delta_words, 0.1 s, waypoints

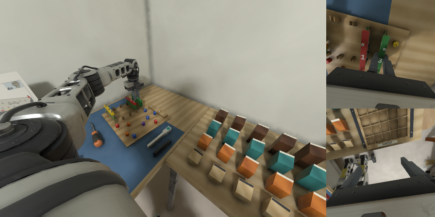R 475 209 -152, 0 100 0, 77 0 -64, 110. L -178 379 623, 0 100 0, 72 0 69, 14. Base. Head 40 37. Camera 457, 0 61 80, 100 0 0

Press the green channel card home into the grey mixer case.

R right 0 L up 35 cw 1 close 14 E498500
